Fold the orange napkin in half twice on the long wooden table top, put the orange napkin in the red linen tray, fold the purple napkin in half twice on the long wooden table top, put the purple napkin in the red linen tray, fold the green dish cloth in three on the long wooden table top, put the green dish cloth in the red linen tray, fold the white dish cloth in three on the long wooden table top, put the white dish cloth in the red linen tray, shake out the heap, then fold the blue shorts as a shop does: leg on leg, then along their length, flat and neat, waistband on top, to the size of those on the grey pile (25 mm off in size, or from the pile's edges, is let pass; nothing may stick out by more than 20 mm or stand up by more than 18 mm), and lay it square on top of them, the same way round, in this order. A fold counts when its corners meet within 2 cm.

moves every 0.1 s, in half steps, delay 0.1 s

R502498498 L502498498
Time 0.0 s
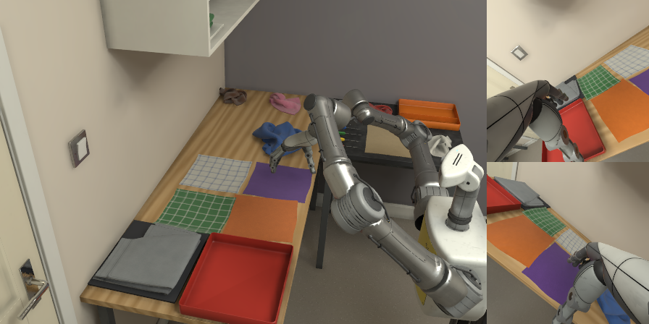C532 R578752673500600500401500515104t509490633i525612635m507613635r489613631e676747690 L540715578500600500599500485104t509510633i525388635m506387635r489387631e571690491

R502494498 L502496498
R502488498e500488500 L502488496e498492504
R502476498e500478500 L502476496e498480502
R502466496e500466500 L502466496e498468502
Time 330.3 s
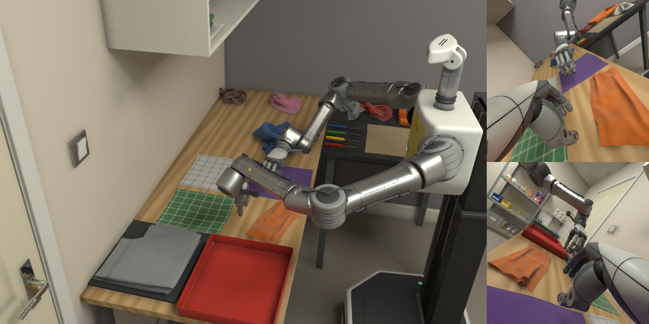C532 R527785659474586457454450427036t514525634i524577635m507578635r489578632e611725756 L499778609502600509482509402039t514477634i525422635m506422635r489421631e562719533

R508498476516508488500t500504500i500497500m500499500r500499500
R508502470520510486500t500511498i500494499m500497500
R508504468522510486500t499500500i500499500m500500501
R508506466522510484500t499495501i500503501
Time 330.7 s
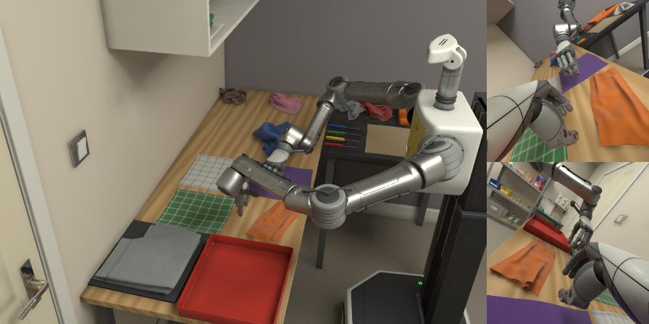C532 R529786654480593470445464424025t516533633i524572634m507576635r489577631e607723753 L499778609502600509482509402039t514477634i525422635m506422635r489421631e562719533

R508510466522512484500m500501500
R508514466522512484500i500502500e454480458
R508518466522510486500
R506522470522510486500
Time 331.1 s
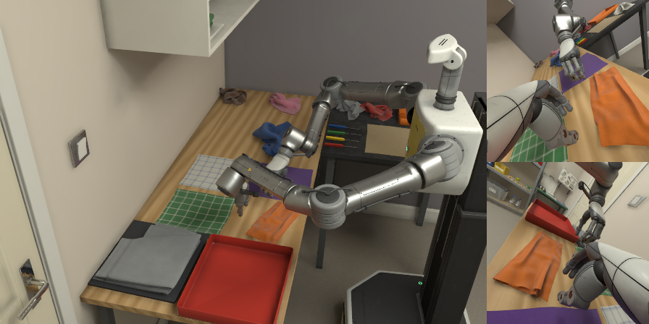C532 R530790648490599487436483425035t514525634i525576635m507576635r489577631e598720745 L499778609502600509482509402039t514477634i525422635m506422635r489421631e562719533

R506528474518508486500
R504532478514506488500
R502528484510506492500
R502516492
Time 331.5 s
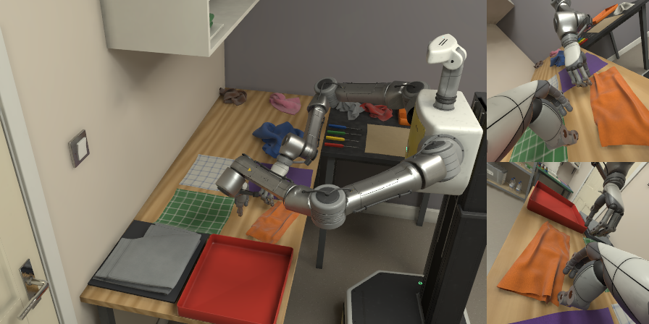C532 R531796644499600498431497428035t514525634i525576635m507576635r489577631e591720737 L498778609502600509482509402039t514477634i525422635m506422635r489421631e562719533

R504504498
hold
hold
hold
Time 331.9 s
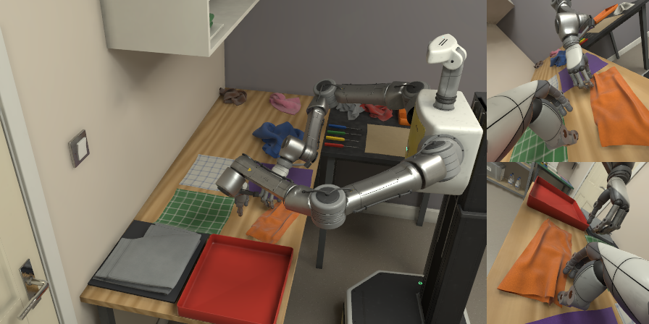C532 R531797643499600498430498428035t514525634i525576635m507576635r489577631e591721736 L499778609502600509482509402039t514477634i525422635m506422635r489421631e562719533

hold
hold
R502500502
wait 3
R502502500
R504508500
